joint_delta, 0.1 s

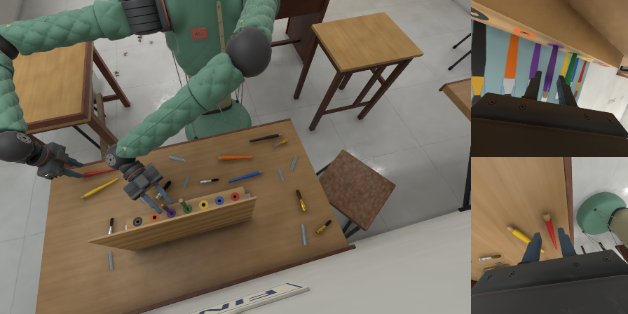R joints 118 94 -119 113 103 -84 -70, 568 -601 58, 0 28 -96, -100 2 0, 33. L joints 108 -18 -121 80 56 -101 -51, 797 -298 109, 82 48 -31, -50 86 0, 32. Torso joints 535. Base. Camera 1032 -122 807, -44 11 -89, 25 97 0

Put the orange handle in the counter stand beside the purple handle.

L495508526522521476526500 B500500500
